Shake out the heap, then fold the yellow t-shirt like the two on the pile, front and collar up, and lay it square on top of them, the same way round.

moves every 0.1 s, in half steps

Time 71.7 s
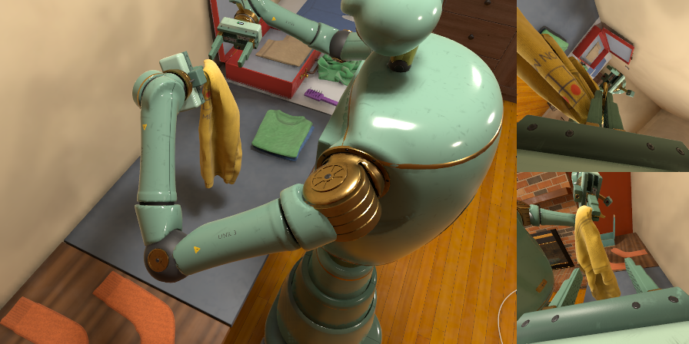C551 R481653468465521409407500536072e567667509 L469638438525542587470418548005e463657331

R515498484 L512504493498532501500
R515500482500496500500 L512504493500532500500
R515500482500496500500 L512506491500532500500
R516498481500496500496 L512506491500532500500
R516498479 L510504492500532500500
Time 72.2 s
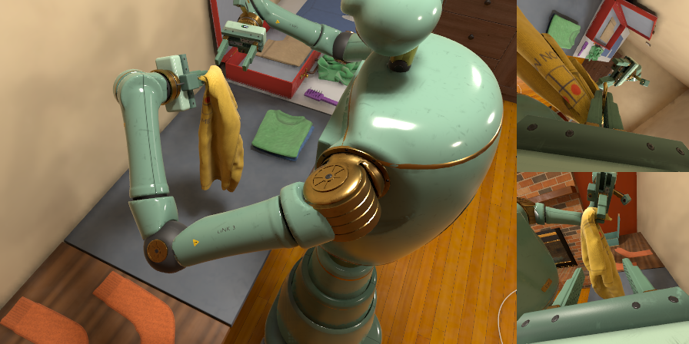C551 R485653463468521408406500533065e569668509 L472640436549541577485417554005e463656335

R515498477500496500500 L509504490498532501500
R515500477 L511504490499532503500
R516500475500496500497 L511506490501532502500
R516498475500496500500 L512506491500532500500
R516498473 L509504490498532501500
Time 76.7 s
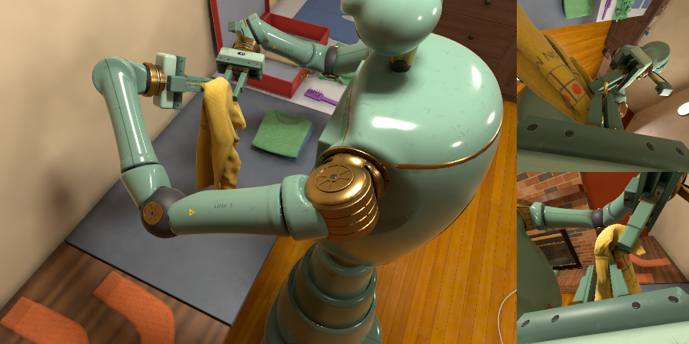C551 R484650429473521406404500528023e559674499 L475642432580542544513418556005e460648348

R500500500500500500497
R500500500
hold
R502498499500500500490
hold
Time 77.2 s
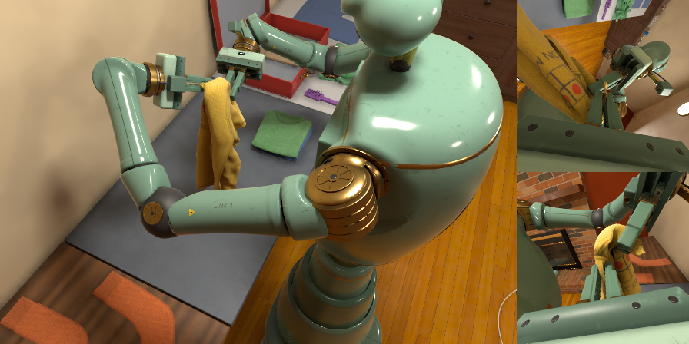C551 R484650429473521406404500528009e559674499 L475642432580542544513418556005e460648348

hold
hold
R502500499500500500495
R502500499500500500495
hold
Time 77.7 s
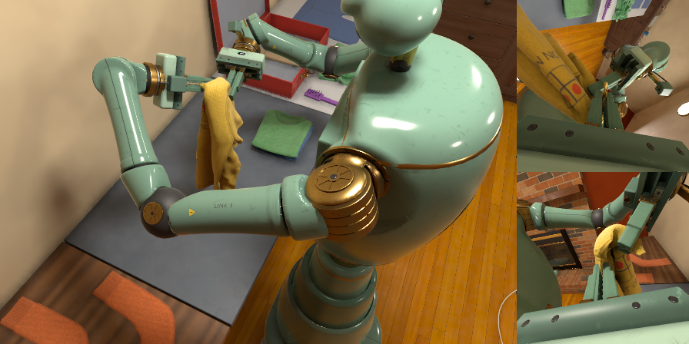C551 R484650429473521406404500528003e559674499 L475642432580542544513418556005e460648348

hold
hold
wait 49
L501498497500500500512
hold
L502500499
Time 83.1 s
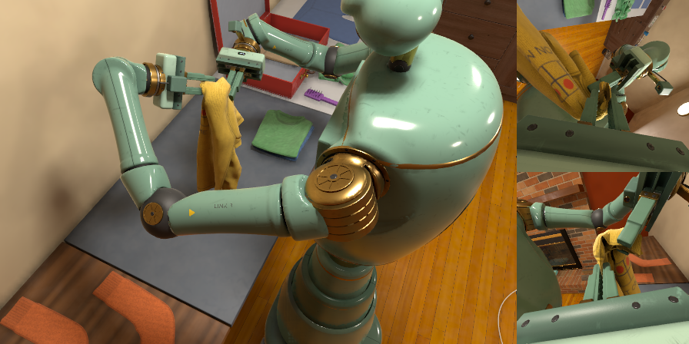C551 R484650429473521406404500528003e559674499 L475642431580542544513418555017e460648348

hold
hold
hold
hold
hold
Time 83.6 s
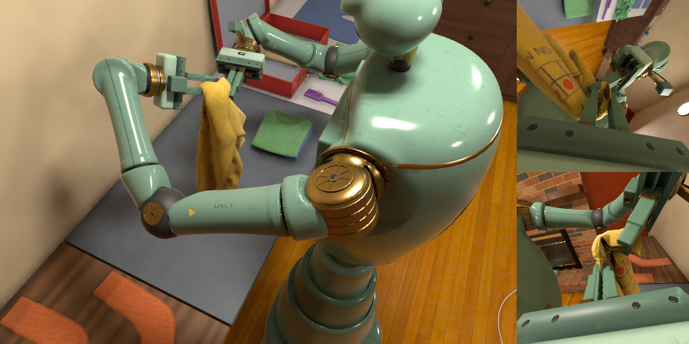C551 R484650429473521406404500528003e559674499 L475642431580542544513418556017e460648348

hold
hold
hold
hold
hold
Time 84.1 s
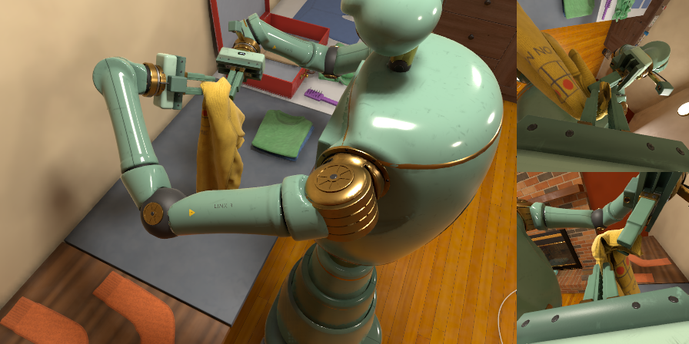C551 R484650429473521406404500528003e559674499 L475642431580542544513418556017e460648348

hold
hold
hold
hold
hold
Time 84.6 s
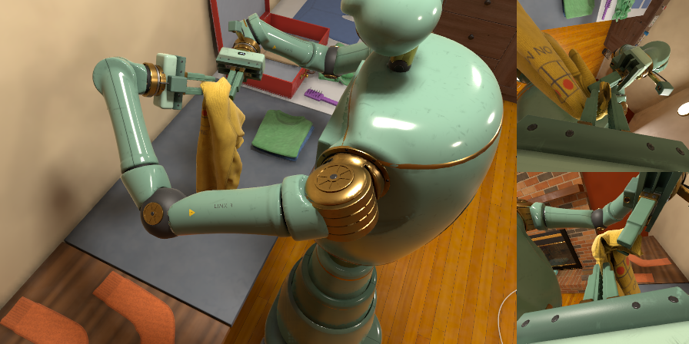C551 R484650429473521406404500528003e559674499 L475642431580542544513418556017e460648348

hold
hold
hold
hold
hold
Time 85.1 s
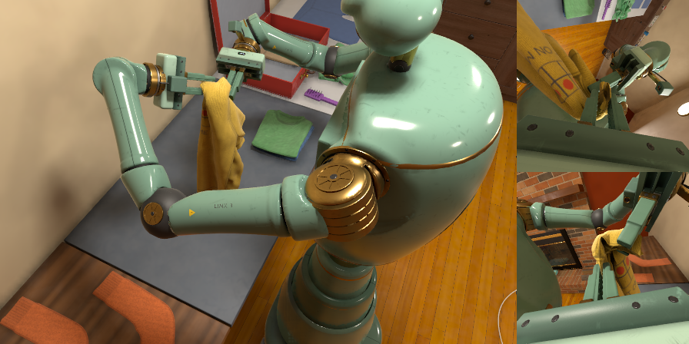C551 R484650429473521406404500528003e559674499 L475642431580542544513418556017e460648348

hold
hold
hold
hold
hold
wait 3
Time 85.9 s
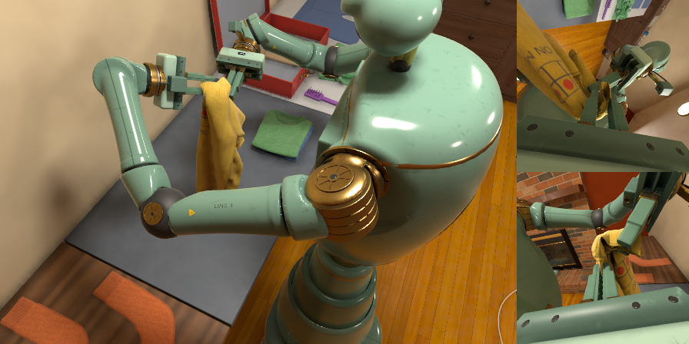C551 R484650429473521406404500528003e559674499 L475642431580542544513418556017e460648348

hold
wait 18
L500498500500500500516
hold
hold
hold
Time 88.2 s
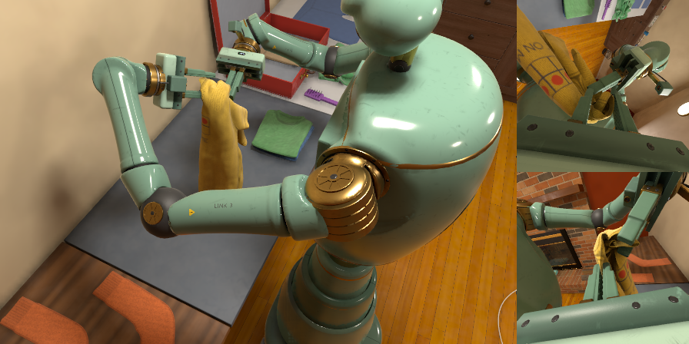C551 R484650429473521406404500528003e559674499 L475642432580542544513418556033e460648348

L502500499500500500517
hold
hold
hold
L497498499500494500500
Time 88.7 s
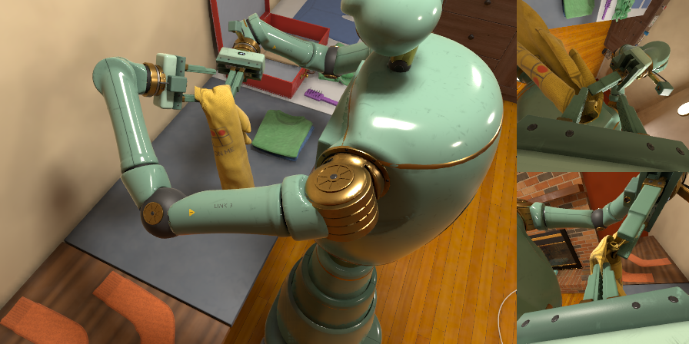C551 R484650429473521406404500528003e559674499 L475642432580542544513418556050e460648348

L492496496500482500500
L486492490501472502505
L479490482501470502500
R500498500502500499500 L475488477502470499503
R500500500506502498500e494496502 L472488476501472497500
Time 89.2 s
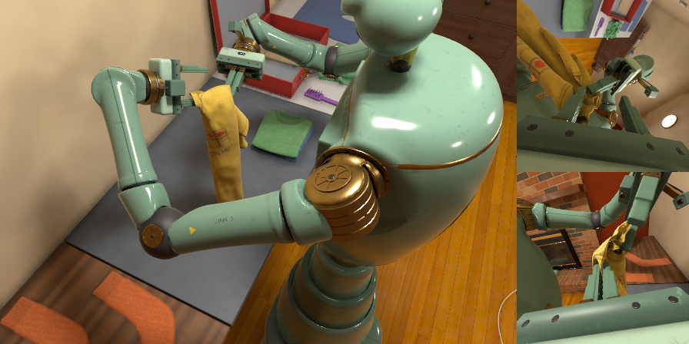C551 R484650429473521406404500528003e559674499 L471640429568542561500418557058e461652338

R501500502509504497500e496492506 L472488476500472500503
R501498502511504496500 L474490476500470500500
R501496502511504496500 L481494477499474496500
R503496501509504497500 L488500479493482488500
R501494504509504497500 L490502480491486482500
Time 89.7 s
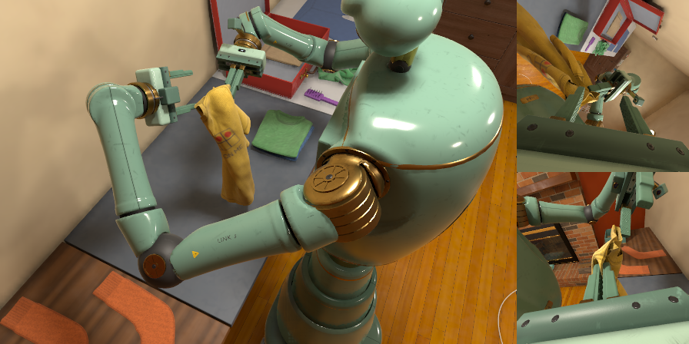C551 R484650430471531409405501531003e558671502 L465639422553541574484419557061e462653326

R502492506511504496500 L493504481490488480500
R502490506511504496500 L492506479489488481500
R503492503509504497500 L494508479489488481500
R503490503509504497500 L494510479490488480500
R502488506511504496500 L494512479491488480500
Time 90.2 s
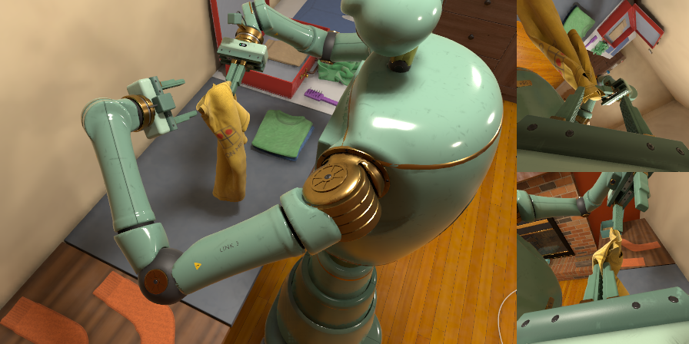C551 R485648431469540414406501535003e556665505 L463641417552539576463430561061e464653319

R503486508511504496500 L496514478491488480500
R505486507509504497500 L497516480491490480500
R505484507509504497500 L499518479491490480500
R503484508511504496500 L499522479489488481500
R502484506511504496500 L499524479489488481500
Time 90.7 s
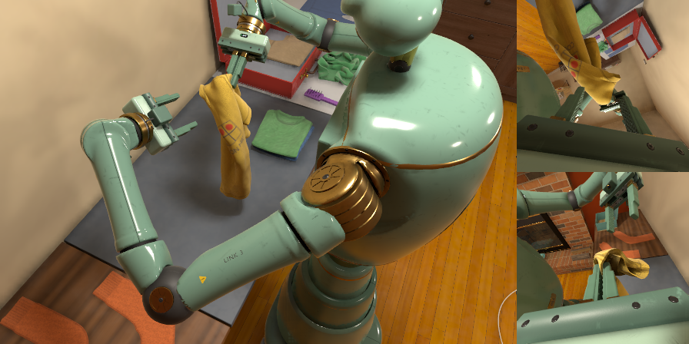C551 R485644433467549420408501538003e554657509 L461645412550537578445444562061e467654311

R505482507509504497500 L501526480491488480500
R505480509509504497500 L501528480490488480500
R505480509511504496500 L503530480491488482500
R505480507511504496500 L503532480491488482500
R503478509509504497500 L503534480489488481500
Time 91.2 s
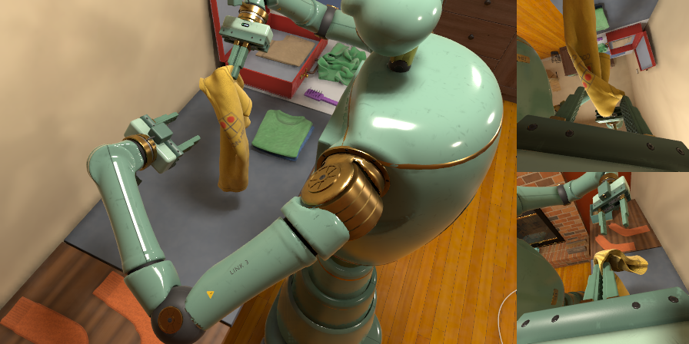C551 R486639435466558426409501542003e552648512 L462653406547535581429461558061e472656303

R503478509509504497500 L506536481489488481500
R506476511509504497500 L508538480490488480500
R505482507509502497500 L509540479491488480500
R503490503 L509544479491488480500
L510546481491488482500
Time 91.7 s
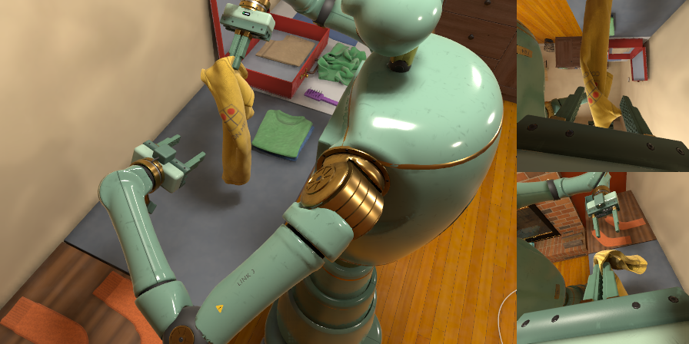C551 R487635437466565431410500544003e551641513 L463664401544534583417480552061e477657295

L513546483490488480500
L515550482489488481500
L515552482489490481500
L512542485493492486500
L506520493497496492500
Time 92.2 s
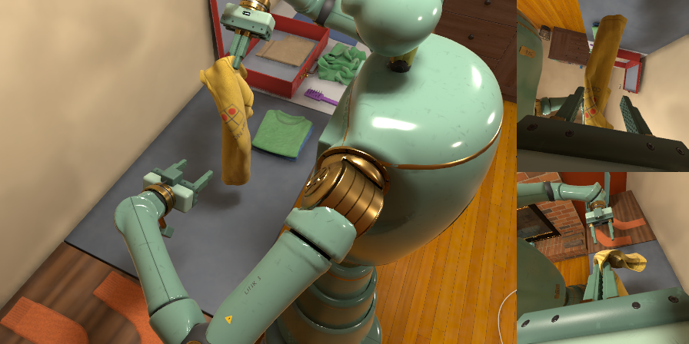C551 R487635437466564431410500544003e551641513 L466677397542534584410499545061e483658289

hold
hold
hold
hold
L502498499
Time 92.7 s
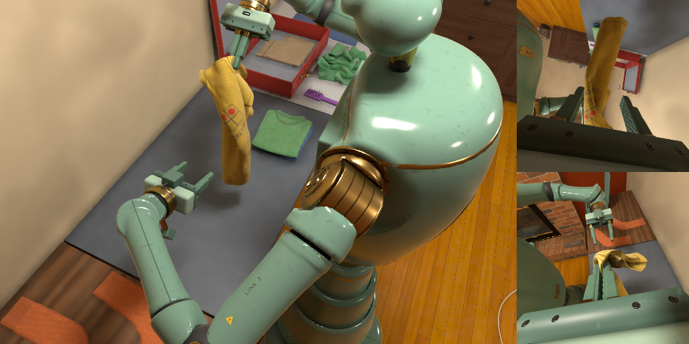C551 R487635437466564431410500544003e551641513 L467677396542534584410500544061e483658289

hold
hold
hold
hold
hold
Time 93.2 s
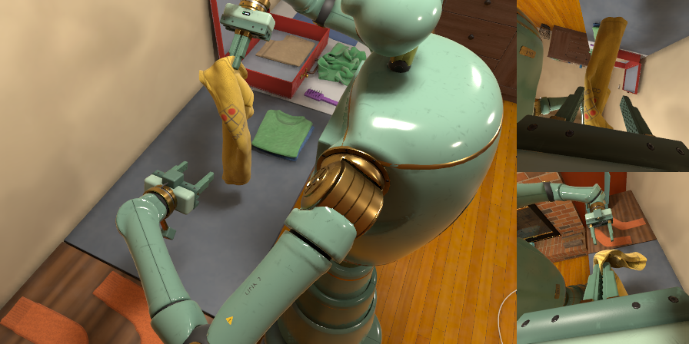C551 R487635437466564431410500544003e551641513 L467677396542534584410500544061e483658289

hold
hold
hold
hold
R506500493504492500500 L501498504500504500500
R511502490509482501500 L502496510500508500500
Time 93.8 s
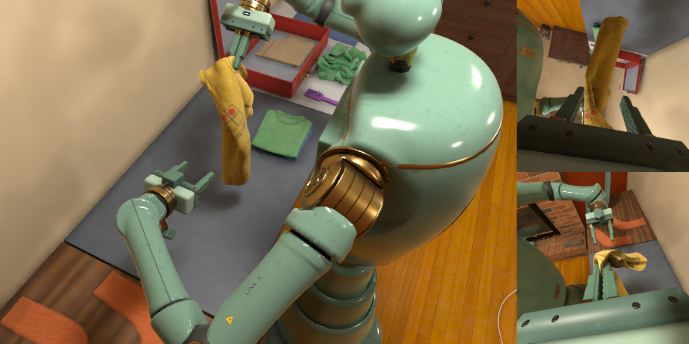C551 R487635437468565431409499542003e550640513 L467677397543534584411500545061e483658290

R513504489509476501500 L500496513500512500500
R513504489509476501500 L500494513498512501500
R514504486511476500500 L500494513498512501500
R515502488511478500500 L500496513500512500500
R515502488511476500500 L500496513500512500500
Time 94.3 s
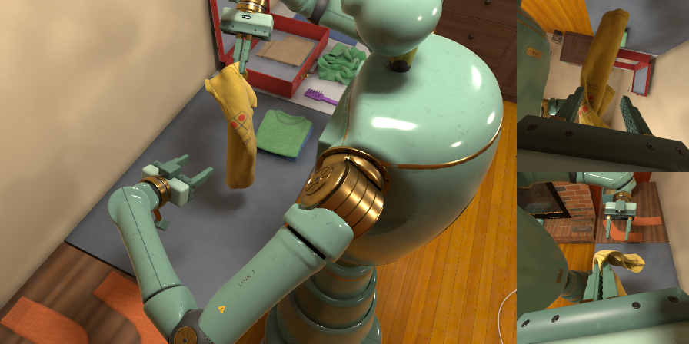C551 R491636434482571432402496522003e545637511 L467676400552534579416500555061e478660297

R513504489511476500500 L500496513500512500500
R513504489511478500500 L500496513500512500500
R515504488511478500500 L500494513500512500500
R514502491511476502500 L500494511500512500500
R514502491509476501500 L500496513500512500500
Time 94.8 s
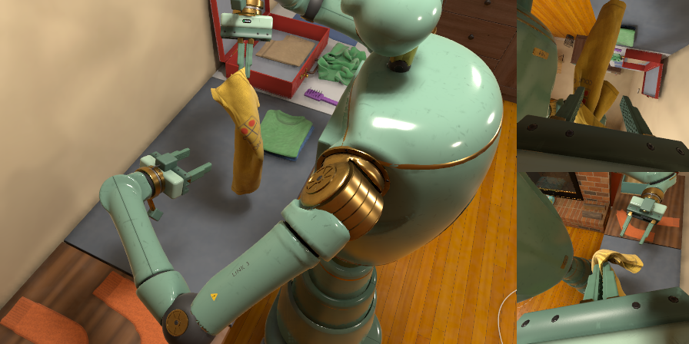C551 R494637431496578437400494500003e540633508 L467675404560534573423500564061e474661304

R513502489509476501500 L500496513501510502500
R513504489511478500500 L500496513501510502500
R513504489511478502500e479488482 L500494513500512500500
R514502491511476500500e479490482 L500494511500512500500
R514502491511476500500 L500496513500512500500
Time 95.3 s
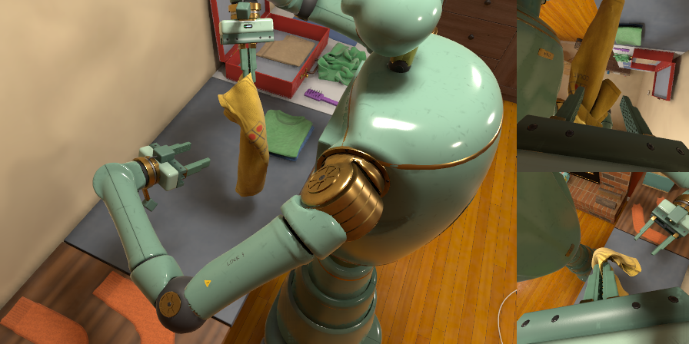C551 R497638428508583445403495478003e535630503 L466674407567534566430500572061e470661311

R514502491511476500500 L500496513498512501500
R514502491511478500500 L500494513498512501500
R514504491511478500500 L500494511500510500500
R514502491509476501500 L500496511500510500500
R512502491509476501500 L500496511500512500500
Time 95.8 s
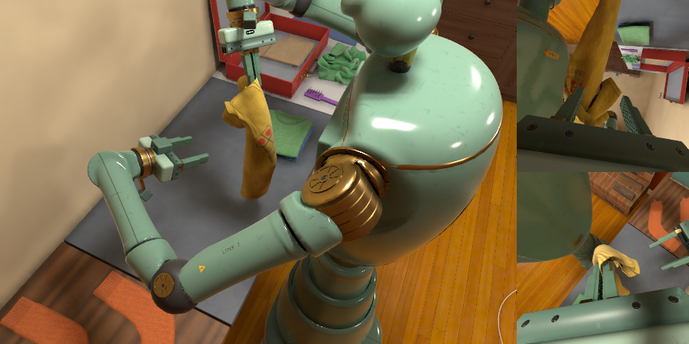C551 R501639426518588456410497457003e530625499 L466673410574534558438500578061e467660319

R514502491511476502500e491462486 L500494513500512500500e492502537
R514504491511478500500e508412499 L500496513500510500500e499512539
R509502495506486500500e517418505 L500498506500506500500e502512527
Re513462506
R500498500
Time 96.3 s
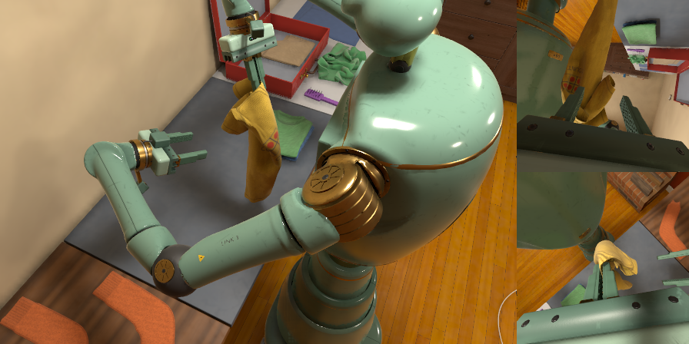C551 R503640424524591465417500444003e531611498 L466672412578534553444500583061e466662326

hold
hold
hold
hold
hold
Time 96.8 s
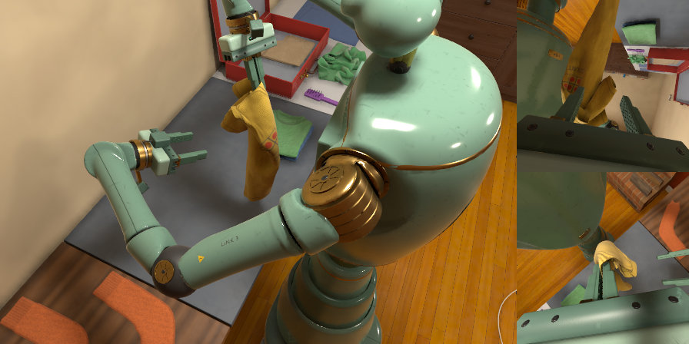C551 R503640424524591465417500444003e531611498 L466672412578534553444500583061e466662326

hold
hold
hold
hold
hold
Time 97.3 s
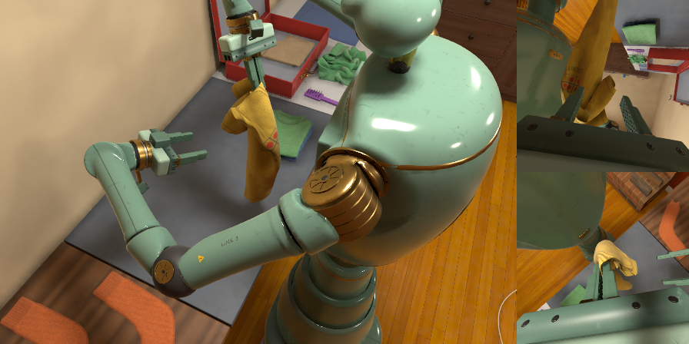C551 R502640424524591465417500444003e531611498 L466672412578534553444500583061e466662326

hold
hold
hold
hold
hold
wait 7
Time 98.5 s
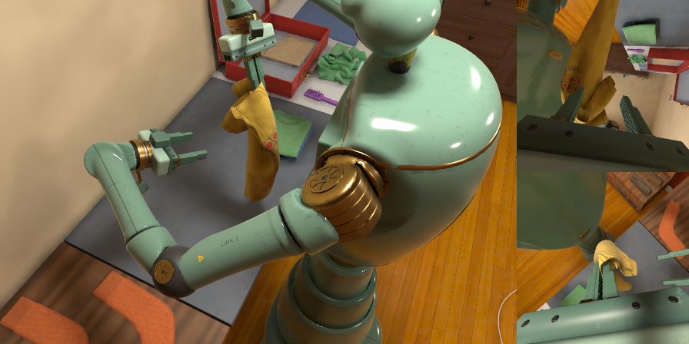C551 R502640424524591465417500444003e531611498 L466672412578534553444500583061e466662326

hold
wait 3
L510480515503508508500
L518462532503514514497
L523456540504516518500
L520460537504516518500
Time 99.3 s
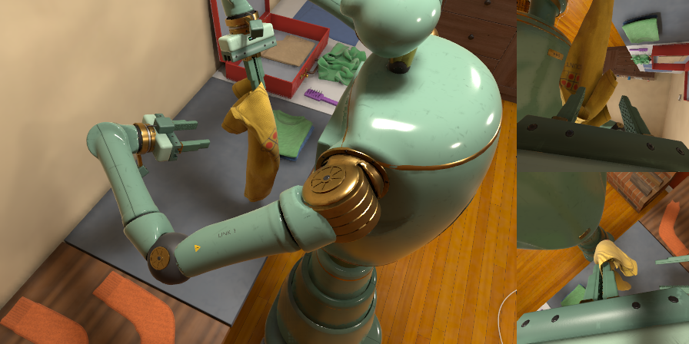C551 R502640424524591465417500444003e531611498 L469666418579539547451494587058e464659332

L519462534504516516500
L518466532504518516500
L520468531506518517500
L519472529506516517496
L517474528504516518500
